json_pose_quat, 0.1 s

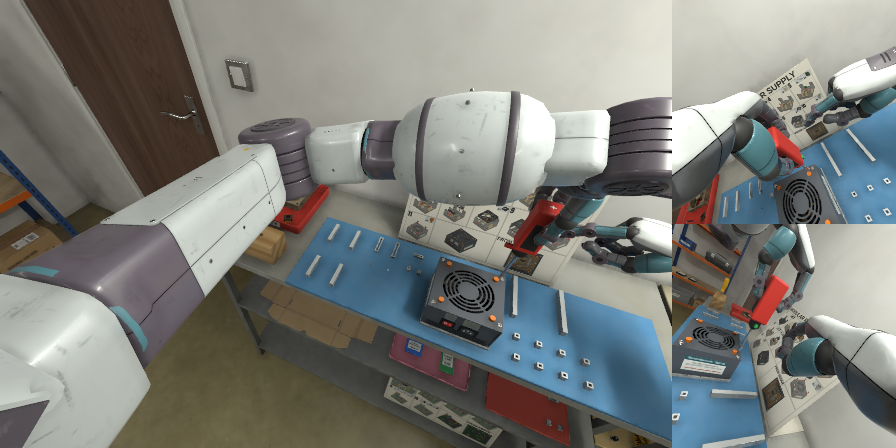R 661 -338 1044, 22 42 -88, 43 77 47, 0, tips 44 96 117, 40 136 150, 7 50 80. L 624 -207 1132, 1 0 -100, -100 6 -1, 36, tips 18 -29 153, 31 -85 155, 7 -86 154. Base. Head 20 46. Camera 140 28 1520, 66 24 -72, 34 -94 0
{"right": {"position": [0.661, -0.338, 1.044], "rotation": [0.054, 0.242, 0.940, 0.236], "gripper": 0.000, "thumb": [0.044, 0.096, 0.117], "index": [0.040, 0.136, 0.150], "middle": [0.007, 0.050, 0.080]}, "left": {"position": [0.624, -0.207, 1.132], "rotation": [0.005, -0.686, 0.728, -0.004], "gripper": 0.036, "thumb": [0.018, -0.029, 0.153], "index": [0.031, -0.085, 0.155], "middle": [0.007, -0.086, 0.154]}, "base": [0.000, 0.000, 0.000], "head": [0.352, 0.798]}

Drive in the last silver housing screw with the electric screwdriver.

{"right": {"thumb": [0.045, 0.096, 0.117], "middle": [0.007, 0.049, 0.081]}, "left": {"position": [0.623, -0.207, 1.133], "gripper": 0.021, "thumb": [0.024, -0.059, 0.144], "index": [0.030, -0.068, 0.150], "middle": [0.006, -0.076, 0.151]}}
